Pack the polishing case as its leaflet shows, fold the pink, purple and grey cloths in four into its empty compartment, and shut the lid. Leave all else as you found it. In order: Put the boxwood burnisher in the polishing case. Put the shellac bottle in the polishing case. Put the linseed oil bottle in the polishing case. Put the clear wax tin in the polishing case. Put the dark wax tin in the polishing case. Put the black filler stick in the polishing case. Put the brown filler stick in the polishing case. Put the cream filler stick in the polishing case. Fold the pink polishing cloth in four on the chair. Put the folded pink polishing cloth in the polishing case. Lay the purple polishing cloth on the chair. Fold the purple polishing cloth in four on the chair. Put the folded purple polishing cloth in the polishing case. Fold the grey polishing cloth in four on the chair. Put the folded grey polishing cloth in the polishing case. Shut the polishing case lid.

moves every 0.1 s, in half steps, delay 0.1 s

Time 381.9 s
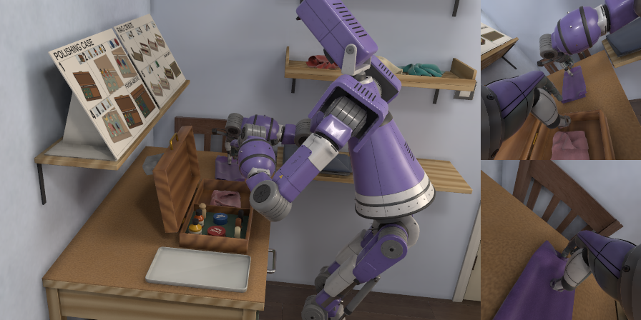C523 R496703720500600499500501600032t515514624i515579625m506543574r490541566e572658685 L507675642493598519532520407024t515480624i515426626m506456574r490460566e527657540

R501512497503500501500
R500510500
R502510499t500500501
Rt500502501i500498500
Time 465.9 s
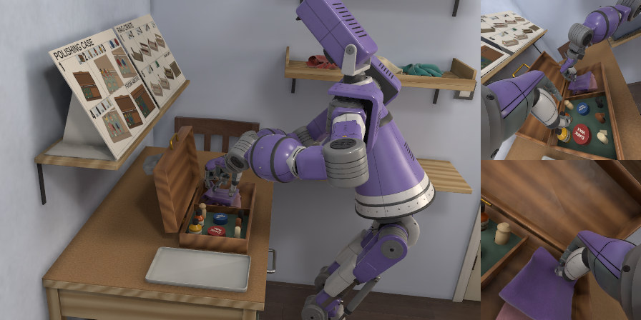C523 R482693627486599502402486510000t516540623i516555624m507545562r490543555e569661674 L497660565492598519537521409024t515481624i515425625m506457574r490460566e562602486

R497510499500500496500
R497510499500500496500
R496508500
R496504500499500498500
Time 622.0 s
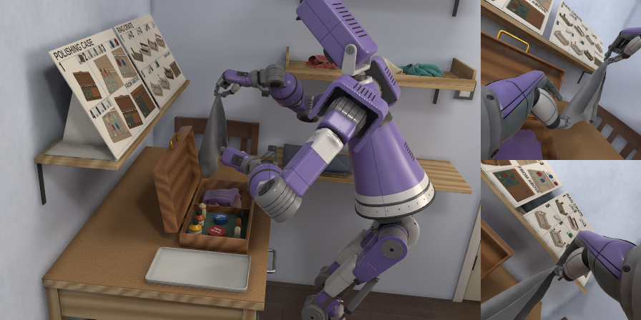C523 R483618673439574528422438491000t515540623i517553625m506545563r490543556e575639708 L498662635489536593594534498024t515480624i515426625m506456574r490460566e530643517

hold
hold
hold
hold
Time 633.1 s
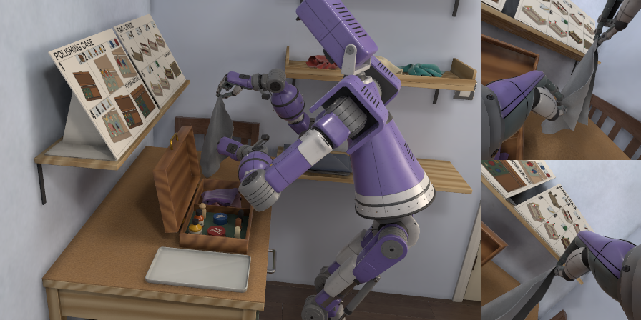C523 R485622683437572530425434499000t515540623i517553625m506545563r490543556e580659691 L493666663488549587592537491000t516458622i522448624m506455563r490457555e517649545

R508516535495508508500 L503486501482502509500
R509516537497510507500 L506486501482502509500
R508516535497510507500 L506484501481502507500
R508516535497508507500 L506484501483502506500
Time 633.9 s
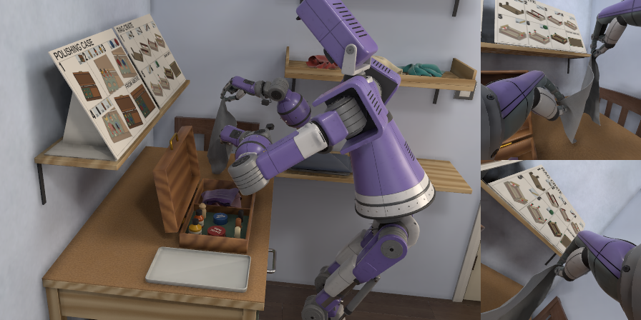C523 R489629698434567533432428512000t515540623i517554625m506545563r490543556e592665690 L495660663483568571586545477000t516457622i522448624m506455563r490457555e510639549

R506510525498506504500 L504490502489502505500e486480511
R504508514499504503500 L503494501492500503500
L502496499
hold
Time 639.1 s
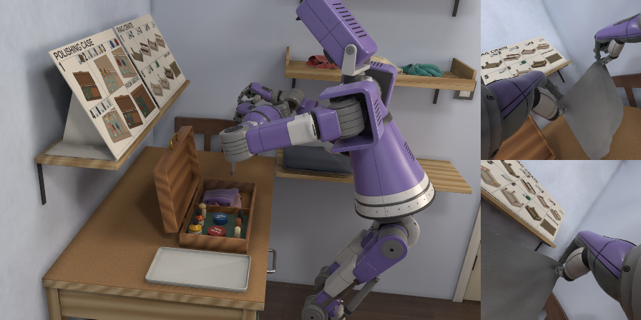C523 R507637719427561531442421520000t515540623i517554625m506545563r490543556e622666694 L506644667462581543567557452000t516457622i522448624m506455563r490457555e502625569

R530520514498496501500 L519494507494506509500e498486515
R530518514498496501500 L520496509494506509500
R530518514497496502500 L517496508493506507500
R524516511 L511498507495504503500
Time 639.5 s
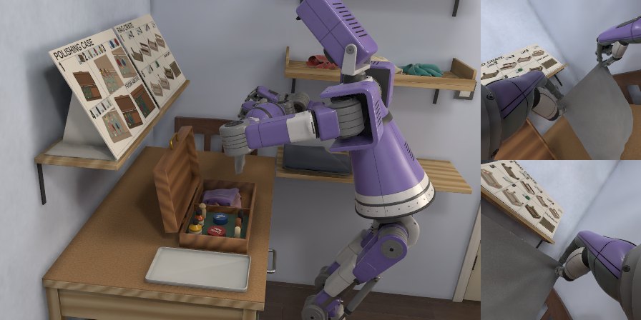C523 R514642722425560527443420519000t515540623i517554625m506545563r490543556e632663695 L509643669458581541561558446000t515457622i522448624m506455563r490457555e502622573

R511508507 L508498505498504504500
R504504502500498500500
R501502502
hold
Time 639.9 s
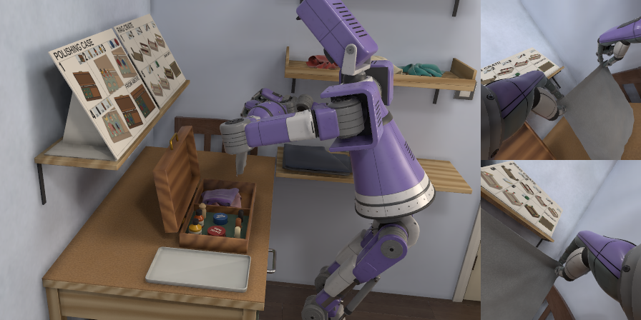C523 R516643723424560526443420519000t515540623i517554625m506545563r490543556e635662695 L511643670457581541558559444000t515457622i522448624m506455563r490457555e502622574

hold
hold
hold
hold
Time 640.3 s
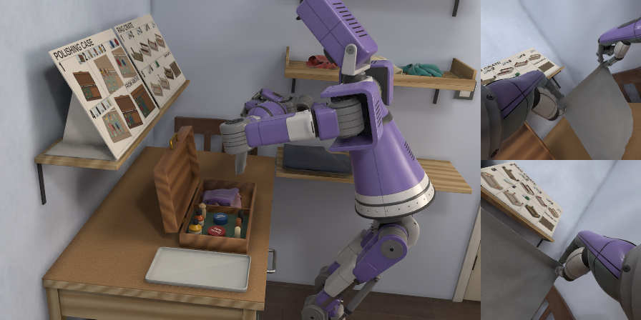C523 R516643723424560526443420519000t515540623i517554625m506545563r490543556e635662695 L511643670457581541558559444000t515457622i522448624m506455563r490457555e502622574

hold
hold
hold
hold
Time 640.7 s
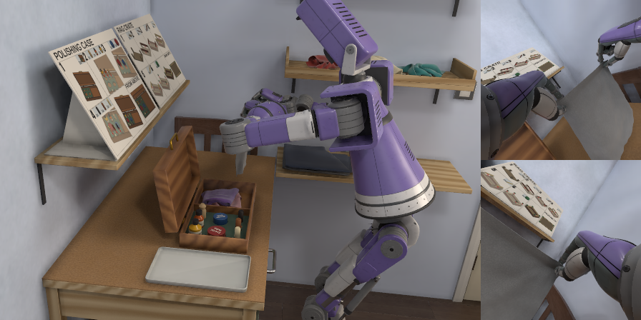C523 R516643723424560526443420519000t515540623i517554625m506545563r490543556e635662695 L511643670457581541558559444000t515457622i522448624m506455563r490457555e502622574

hold
hold
hold
hold
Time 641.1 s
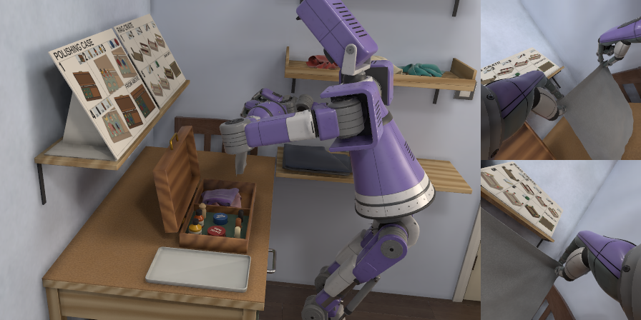C523 R516643723424560526443420519000t515540623i517554625m506545563r490543556e635662695 L511643670457581541558559444000t515457622i522448624m506455563r490457555e502622574

hold
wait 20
R502504499 L502502499
R503508501500502500500 L504508500499498498500
R504514500499502498500 L506516499
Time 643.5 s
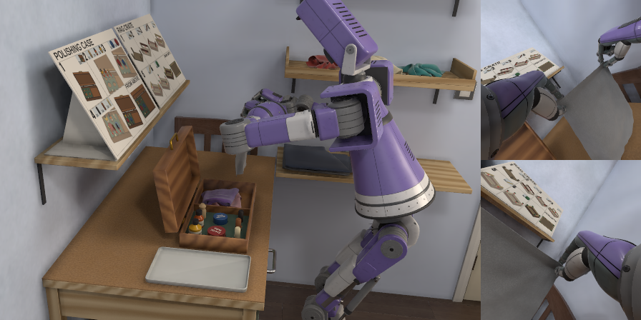C523 R517644723425560526443420520000t515540623i517554625m506545563r490543556e635663694 L511644670458581540559558444000t515457622i522448624m506455563r490457555e502623574

R507520500499502498500 L506522499499498498500
R504524500499502498500 L503524501
R498524501500502496500 L500524500499498498500e501506502
R491524501497502492500 L491524501498498497500
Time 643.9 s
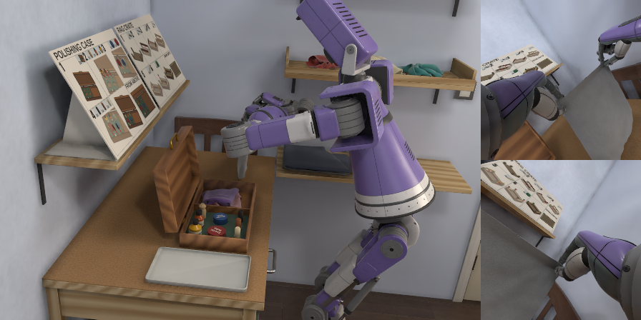C523 R517649723426562527442422521000t515540623i517554625m506545563r490543556e636664692 L512649670458582539560557444000t515457622i522448624m506455563r490457555e503625575

R484520501496502490500 L484522501496498498500
R478520502496502490500 L479522501496498498500
R476520503497502488500 L478520502498498497500
R472522504497502488500 L473522503498496497500
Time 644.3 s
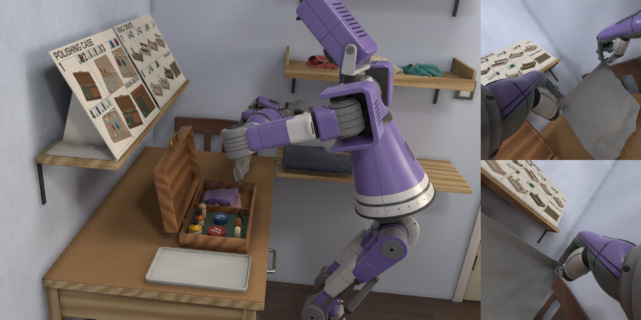C523 R513654723432568526436427524000t515540623i517554625m506545563r490543556e631665693 L508654670459584536562555444000t515457622i522448624m506455563r490457555e503626574

R469524503495502489500 L469524503497496495500
R466524502495500489500 L466526502497496495500
R466522502495500489500 L466524502497494495500e499500498
R467524504495500489500 L467524504497494495500e499498503
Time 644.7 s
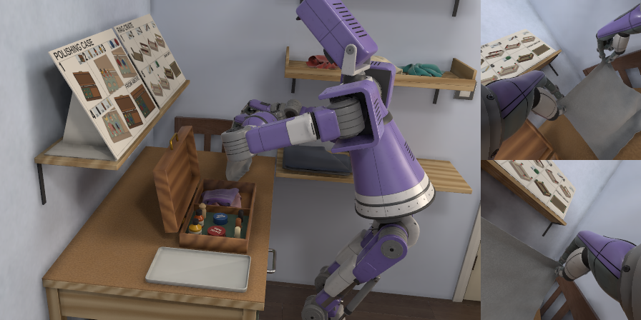C523 R506659724438575524430434527000t515540623i517553625m506545563r490543556e623665696 L501660671461586533566551445000t515457622i522448624m506455563r490457555e504628573

R464526503496500486500 L467526504495494496500
R464524503496500486500 L469526503495494496500
R464524503495500489500 L466526502497494495500
R467524504495500489500 L466524502497494495500
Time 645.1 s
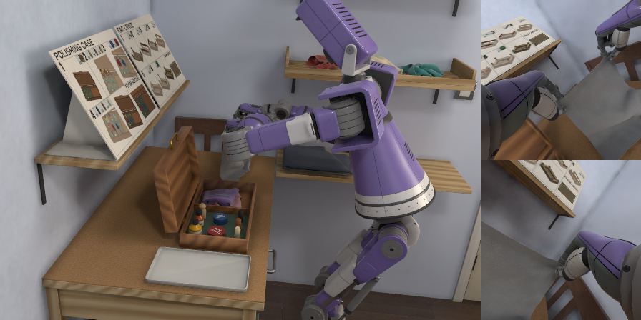C523 R499665725445581521424442529000t515540623i517553625m506545563r490543556e614664698 L493665672463588528571547447000t516457622i522448624m506455563r490457555e504628573

R465526505495500489500 L464526503496492493500
R464526503495500489500 L465526505496494493500e501498509
R464528503495500489500 L464528503496494493500
R464528503497500488500 L464528503496494493500
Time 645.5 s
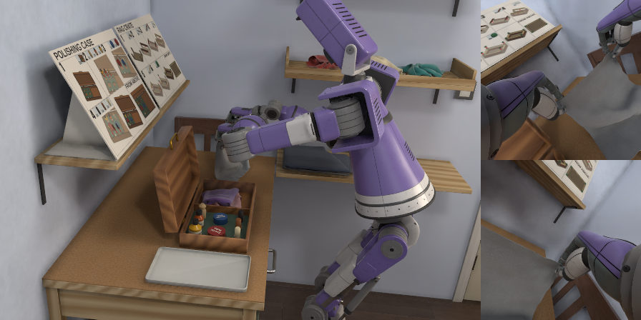C523 R491671726453586518419450531000t515540623i517553625m506545563r490543556e605663699 L486671672466591523575541449000t516457622i522448624m506455563r490457555e504629575

R464528503497500488500 L467528504496494493500
R466526502496500490500 L467526504496494493500
R469524503496500490500 L469524503496494493500
R476518503497500492500 L476518503497496495500
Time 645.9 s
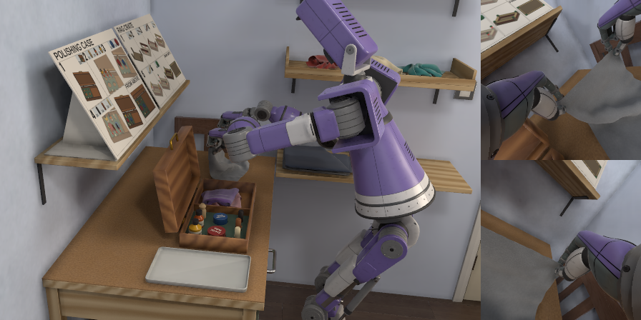C523 R484678726460591515415458532000t515540623i517553625m506545563r490543556e596661698 L479678673470594518580535451000t516457622i522448624m506455563r490457555e505630577

R485510502 L487510501
R493506500499500498500 L493506500
hold
hold
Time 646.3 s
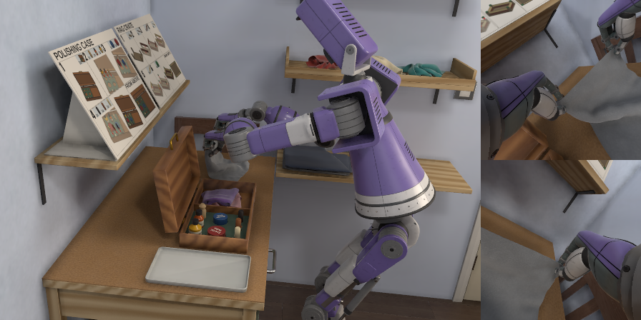C523 R482679726462591515415460533000t515540623i517553625m506545563r490543556e593660698 L477679673470594517580534451000t516457622i522448624m506455563r490457555e506630578

hold
R497496502501500502500 L497496502500498500500
R493492504 L493492504501498502500
R486488508502500503500 L486488508502498503500e498490508
R481484512500500504500 L480484513503496505500e499488513
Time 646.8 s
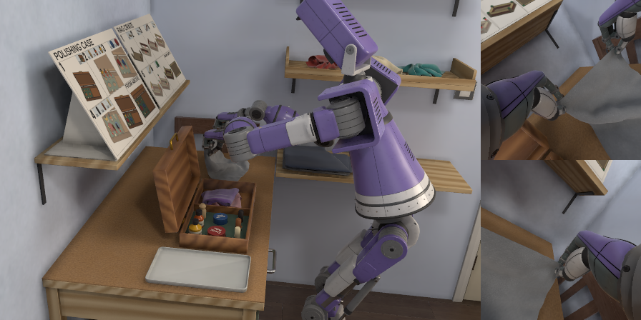C523 R480678728461591516415458532000t515540623i517553625m506545563r490543556e592659698 L475678674469593518580536453000t516457622i522448624m506455563r490457555e505629579

R476480515500500504500 L478482514504496507500
R477480517501500506500 L479482515505496508500
R476482515503500505500 L476482515504496510500
R475488513503500505500 L475486513503496508500
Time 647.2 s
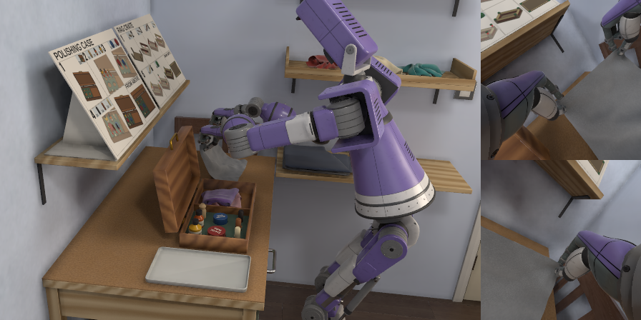C523 R475673731458589516417455532000t515540623i517553625m506545563r490543556e587657699 L470674678463591520580542456000t516457622i522448624m506455563r490457555e506628582

R474494511 L477494512502496503500
R476500510499500498500 L476502510
R476504508 L476506508501498502500
R476508508499500498500 L476508508501496502500
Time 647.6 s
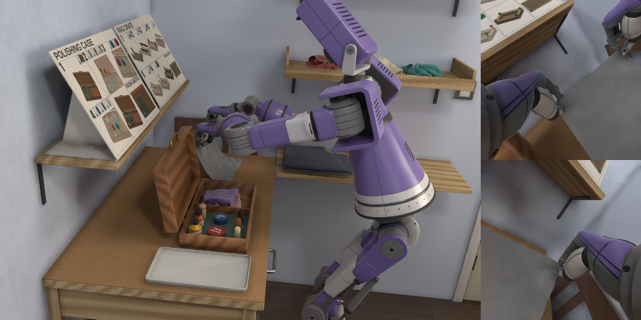C523 R470673733457589516417454531000t515540623i517553625m506545563r490543556e582654699 L464673680461590520580544459000t516457622i522448624m506455563r490457555e507628585

R478510507499500498500 L476510508
R478508507499500498500 L479510508500498500500e502496515
R483508506 L484508505
R489506505 L489502502
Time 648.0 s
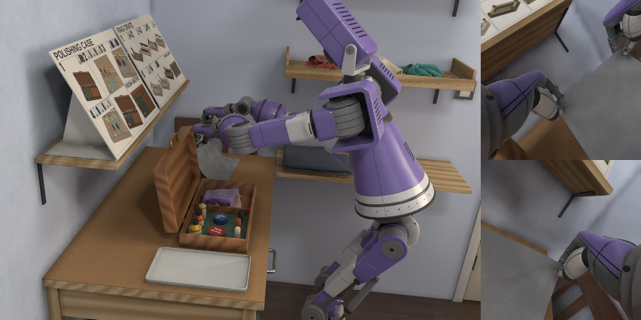C523 R465675735459590516416456532000t515540623i517553625m506545563r490543556e577651699 L460676682461590519581544460000t516457622i522448624m506455563r490457555e508628589

L496500500
hold
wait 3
R508504497501500497500 L503504501499500498500
R518508496500498496500 L506508499498500497500
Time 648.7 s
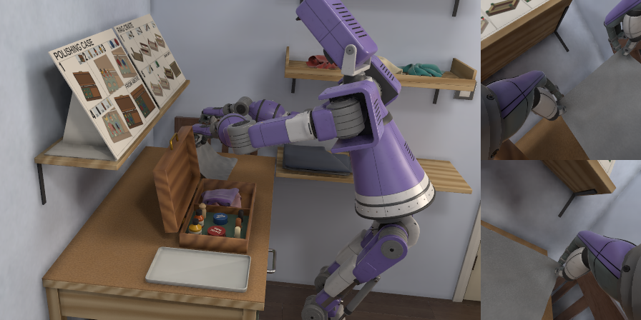C523 R465675735459590516416456532000t515540623i517553625m506545563r490543556e577651699 L459676682461590519581544460000t516457622i522448624m506455563r490457555e508628589

R533516496498496497500 L511514498497500492500
R543520494497496495500 L515518498496502490500
R542524492497496492500 L521522499494502487500
R533522493497498492500 L524522497493502485500
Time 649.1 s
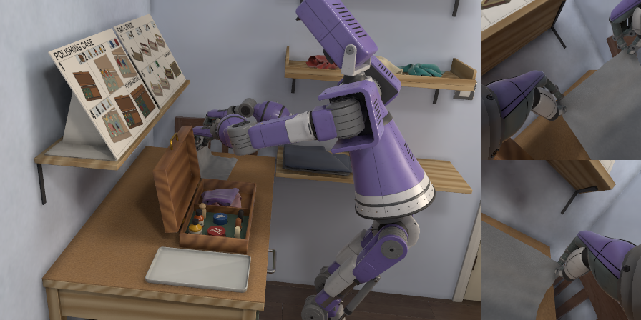C523 R473679734462591514414459530000t515540623i517553625m506545563r490543556e584654701 L462679681466593517583538458000t516457622i522448624m506455563r490457555e508629589

R532522494497498492500 L527520495493500488500
R532518494496500490500 L531518493495500492500
R536516494496500490500 L536518494
R535516492496500490500 L536516494497500495500e501504494
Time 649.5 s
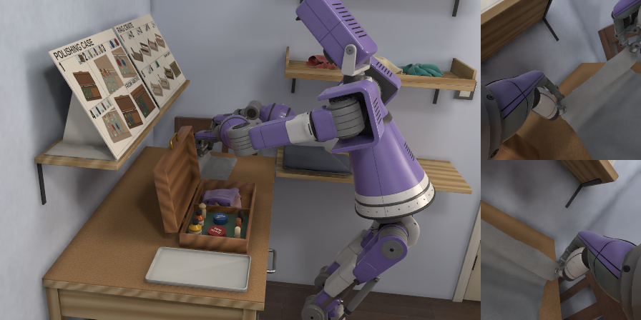C523 R480684732467594511411466531000t515540623i517553625m506545563r490543556e590656702 L469684680474596513585529456000t516457622i522448624m506455563r490457555e509631588

R533518493497500492500 L533518493e501504497
R532520494497500492500 L532520494498500497500e503508498
R532524494499500494500 L532524494498500497500
R530524495499500494500t502518493 L532524494500500496500
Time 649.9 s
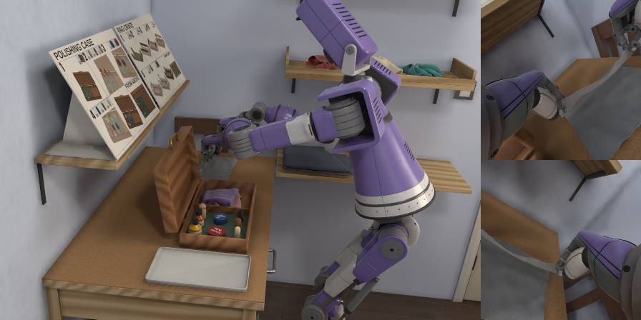C523 R487688730473596510409471531000t515540623i517553625m506545563r490543556e596658702 L476688679476596511586526456000t516457622i522448624m506455563r490457555e509633587

R527526495499500494500 L529528494499500494500
R526526496497500495500 L523526495
R523528495497500495500 L521528496498500497500
R520526497499500494500i503483493 L521526496498500497500
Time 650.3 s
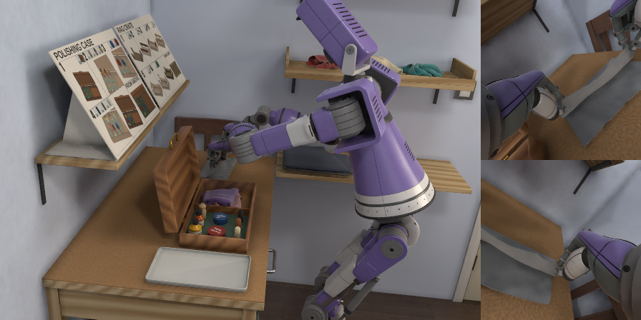C523 R494694729477597508408475532000t515540624i517553625m506545563r490543556e600659702 L482694677479597511587523456000t516457622i522448624m506455563r490457555e511636587

R517528497499500494500 L518528498498500497500
R512526497500500496500 L513526499
R506524499i503483492 L506524499499500498500
R503520501499500498500 L502520499
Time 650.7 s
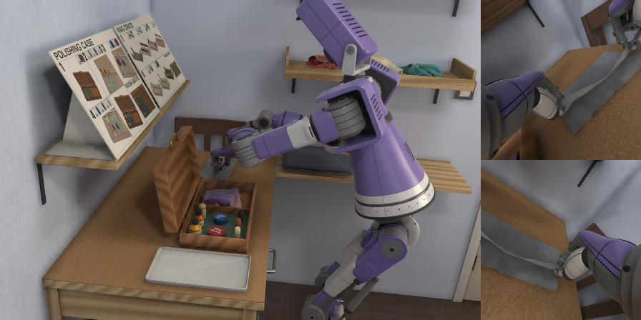C523 R497699728480598507408479532000t515539624i517553625m506545563r490543556e602660701 L486699677481598509587521455000t516457622i522448624m506455563r490457555e513639587

R500514500 L500514500e500500504
R498508501 L498508501
R498504501
hold
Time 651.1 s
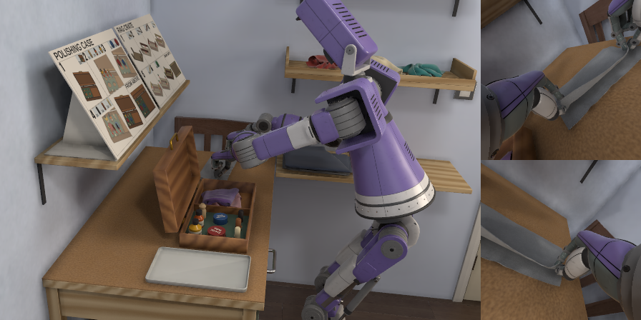C523 R497702728481598507407480532000t514542623i521551624m506545563r490543556e602661701 L486702677481598509587521455000t516457622i522448624m506455563r490457555e513640588

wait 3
L502500499
R502500499 Lt502488495
R503500498499500498500t502511496i498489495m500499502r500500502 L502500499499500498500t501492497i497510496m500500502r500501502
R504500500t501501500i496499499m500500506r500499505 L503500498498500497500t500502500i496501499m500501507r500501505
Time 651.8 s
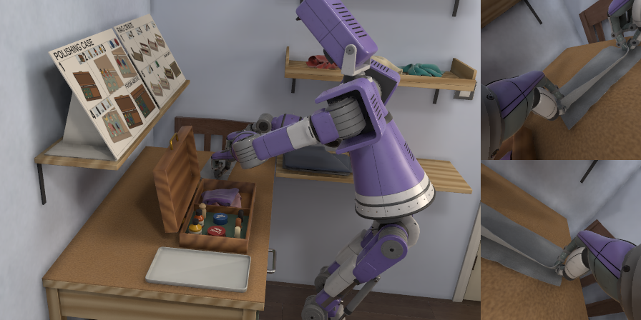C523 R497702728481598507407480532000t514542623i520552624m506545564r490543557e602661701 L486702676482598509587520455000t515457622i521448624m506455563r490457556e513640588

R504498500500500496500t501492501i496508501m500498508r500500507 L503500498498500497500t500510502i496493501m500501507r500504507
R504500500t503493501m500499508r500498507 L505500497498500497500i497493501m500500506r500503507
R504500500498500497500t503489501i498511501m500500502 L505500497500500496500t501511502i496489501m500500505r500500506
R506500499498500497500t501496501i499504501m500500502r500499503 L503500498500500496500t500505501i498495501
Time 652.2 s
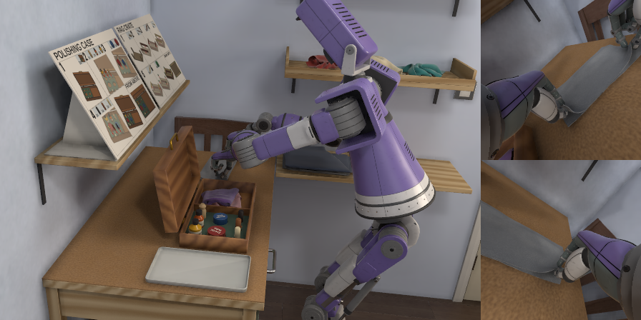C523 R498702728484598506407483532003t515534624i516560625m506543572r490541565e602660701 L487702676485599508588517455004t515467624i516439625m506456572r490461565e513639587

R503498498500500496500t500493500i499507500m500500502 L506500499498500497500t500506500i499494500
R505500497500500496500t499498500i499501500 L506498499498500497500t500502500i500499500m500500501
R506500499498500497500t500494500i500506500 L504498500498500497500t500506500i500494500
R506500499498500497500t500499500i500502500 L503500498498500497500t500502500i500498500
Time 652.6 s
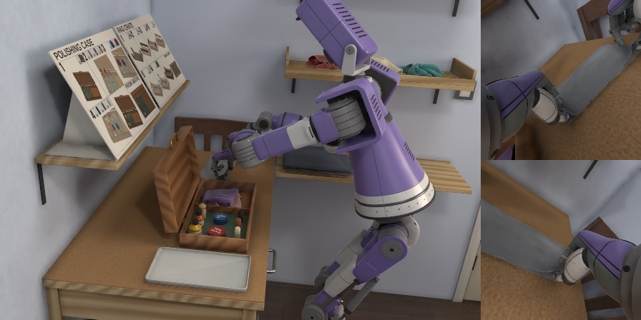C523 R500702727486599505406486532011t515528624i515565626m506543574r490541566e602660702 L488702675487599506588514455012t515472624i515435625m506456574r490459566e513639587

R503500498500500496500t500494500i500507500 L505500497498500497500t500506500i500493500
R503500498t500499500i500501500 L505500497498500497500t500501500i500498500
R503500498498500497500t500494500i500506500 L503500498498500497500t500506500i500493500
R506500499t500494500i500505500 L506500499t500505500
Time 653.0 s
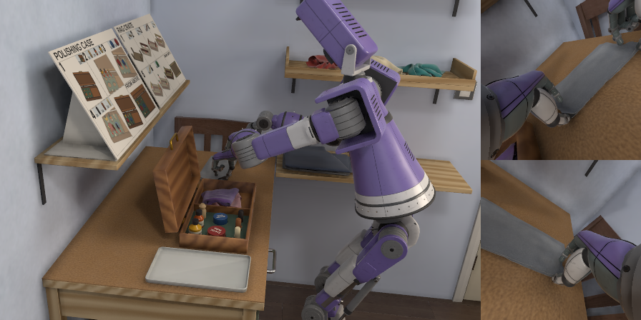C523 R501702727489599504406488533018t515524624i515570626m506543574r490541566e602660702 L489702675490599505588511455019t515477624i515429626m506456574r490459566e512639587

R509498499499500498500 L513498499499500498500t500505500
R513496499 L521498496
R513496499 L524496497
R512494497 L524496497
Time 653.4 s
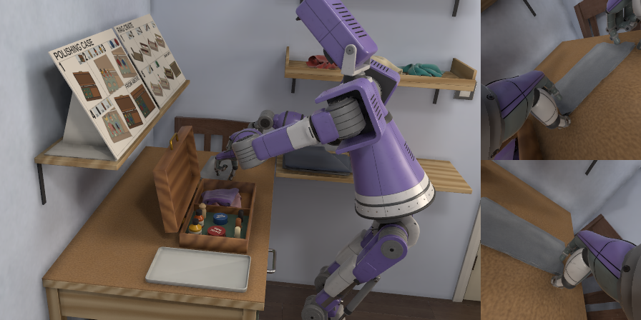C523 R503701727490599504406489533025t515519624i515575626m506543574r490541566e604660703 L493701674490599504589510455026t515481624i515425625m506456574r490459566e513640587

R508484495501500502500 L522484493502502503500
R505474492502500503500 L517470489504504507500e488488481
R499466491500498504500 L512462485505504508500
R496464490500498504500 L513462483506506510500
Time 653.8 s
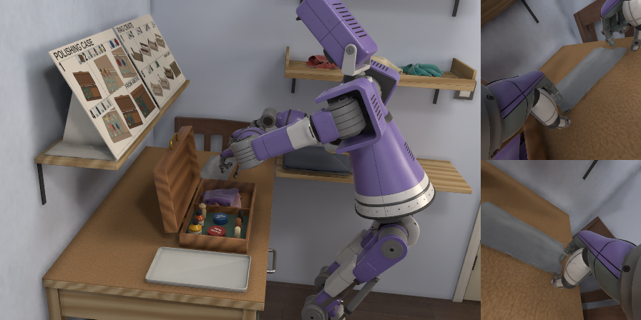C523 R504696725487599504406487532025t515519624i515575626m506543574r490541566e606659703 L497696672486599507587516453026t515481624i515425625m506456574r490459566e511638583

R498464489503500505500 L511462484505506511500
R498466489503500505500 L509462485504506510500
R497476492500500504500 L508472490503504505500
R498486497 L505484492502502503500
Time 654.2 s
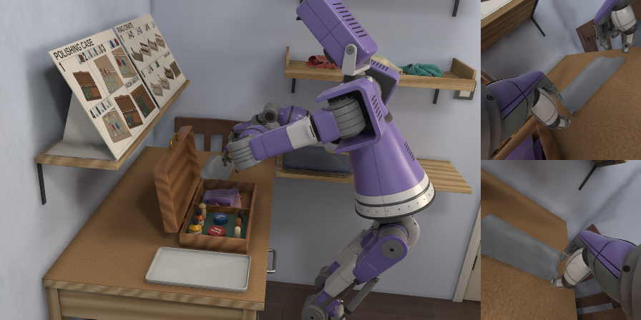C523 R503689723484598506407483532025t515519624i515575626m506543574r490541566e607659704 L499688669480597512584523450026t515481624i515425625m506456574r490459566e509636578

R499494498 L503494498
hold
L500500500
hold
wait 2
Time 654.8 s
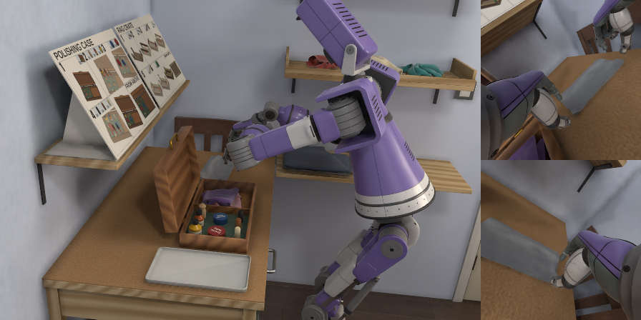C523 R503688723484598506407483532025t515519624i515575626m506543574r490541566e607659704 L499687668480597512583524450026t515481624i515425625m506456574r490459566e508636578

R491498494 L500494493503500498500
R482498486 L498486482508498497500e491492475
R469496472 L498474466513496494500e488488454
R458496463 L499464453518496491500
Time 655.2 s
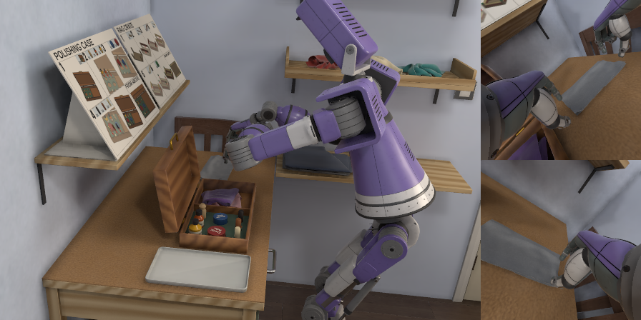C523 R499688720484598506407483532025t515519624i515575626m506543574r490541566e603659702 L499684665482597517585524453026t515481624i515425625m506456574r490459566e507635572

R450494458 L497460446521494489500
R446496456t500499500i500501500 L497460443521494489500
R449500452499500498500 L498466447521494489500
R452504450500498496500 L496474453522494491500e507492425
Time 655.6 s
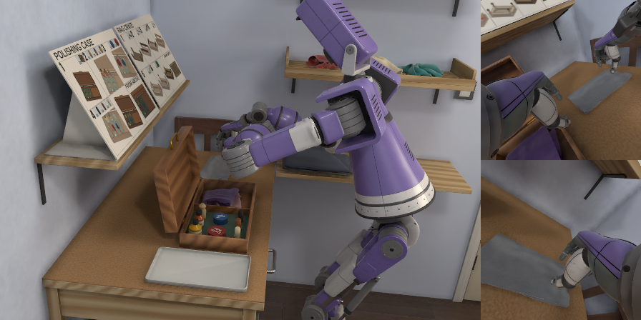C523 R488687710484599505407483532026t515518624i515575626m506543574r490541566e592660697 L499676653489594532589524460026t515481624i515425625m506456574r490459566e506634555

R457510449499494494500 L495480458524494492500e510494430
R460516447497494492500t500499500i500501500 L496486460525496494500
R461518444499494491500 L497490462525494494500
R461516444499494491500 L495490461525494494500
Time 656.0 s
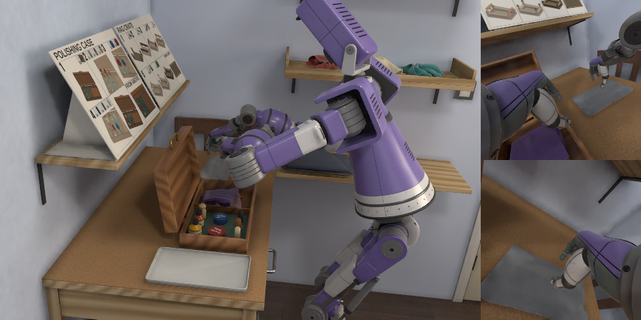C523 R479690699490599504405489528027t515518624i515576626m506543574r490541566e581660691 L498672645492587548591526469026t515481624i515425625m506456574r490459566e509634540

R462520443496492490500 L495490461525494494500
R461520444496492490500t500499500i500501500 L496490463525494494500
R462518446497494492500 L497492464522494493500
R467516450499494494500 L496492467520496494500
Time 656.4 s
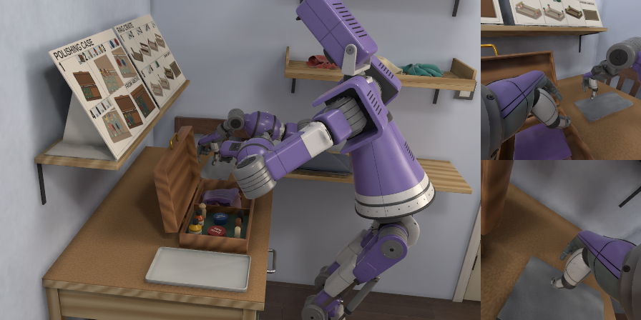C523 R470695687497600501403497523028t515517624i515577626m506543574r490541566e570657684 L497669637493578562594526478026t515481624i515425625m506456574r490459566e516634527

R475512464500496496500 L496494474517498497500
R483508477500498496500 L499498484511498498500e511492476
R492504491 L500498493506498499500
hold
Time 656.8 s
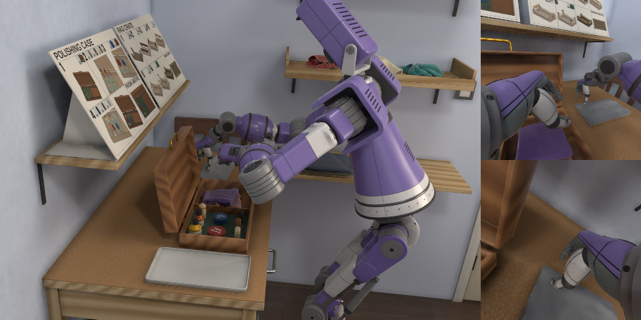C523 R466697681500600500402500521029t515517624i515577626m506543574r490541566e565655680 L496668634494572569595526481026t515481624i515425625m506456574r490459566e518633521

R500500500
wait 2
R499504498
R496512498499500498500
R493524493500500496500
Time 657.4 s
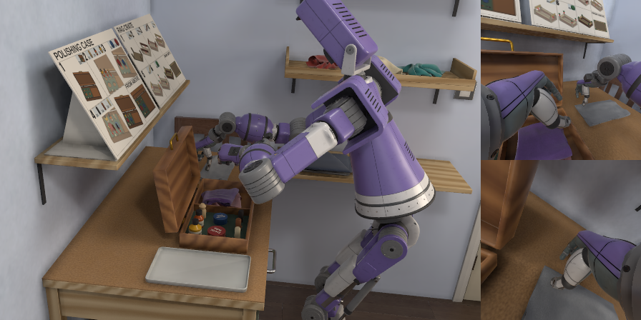C523 R466697681500600500402500521029t515517624i515577626m506543574r490541566e564655679 L496668634494572569595526482026t515481624i515425625m506456574r490459566e519633521

R492530491499500494500
R493526493
R496518498
R499516498
